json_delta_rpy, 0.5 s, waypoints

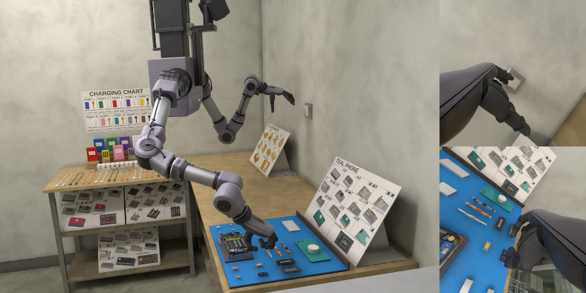R 407 -562 85, 0 0 -100, 97 26 0, 11, tips 16 28 108, 23 65 110, 5 43 75, -11 40 67, -27 38 60. L 480 345 445, 35 24 -91, -93 1 -35, 96, tips 15 12 123, 26 -105 124, 5 -106 125, -16 -106 122, -40 -102 103. Base. Camera 474 -1578 665, -18 96 -22, 98 17 -5

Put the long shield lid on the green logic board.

{"right": {"position": {"x": -57.9, "y": -2.3, "z": -5.9}, "rotation": {"roll": -0.2, "pitch": 0.0, "yaw": -3.4}, "thumb": {"thumb_x": -0.1, "thumb_y": -0.2, "thumb_z": 0.0}, "index": {"index_x": -0.1, "index_y": 0.0, "index_z": -0.3}, "middle": {"middle_x": 0.0, "middle_y": 0.0, "middle_z": -0.6}, "ring": {"ring_x": 0.0, "ring_y": 0.0, "ring_z": 0.3}, "little": {"little_x": 0.0, "little_y": 0.0, "little_z": -0.4}}, "left": {"position": {"x": -0.3, "y": 0.0, "z": -0.2}, "thumb": {"thumb_x": 0.0, "thumb_y": -0.1, "thumb_z": 0.0}, "index": {"index_x": 0.0, "index_y": 0.1, "index_z": 0.0}, "middle": {"middle_x": 0.0, "middle_y": 0.1, "middle_z": 0.0}}}
